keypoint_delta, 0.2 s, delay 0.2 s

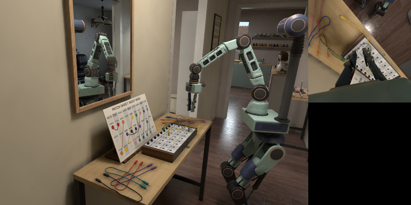R 275 452 1458, -2 100 0, 55 1 -83, 24. Base. Camera 1450, 1 28 96, 100 -3 0

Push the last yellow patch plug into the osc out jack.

R520525515521496526539496541 B500500500
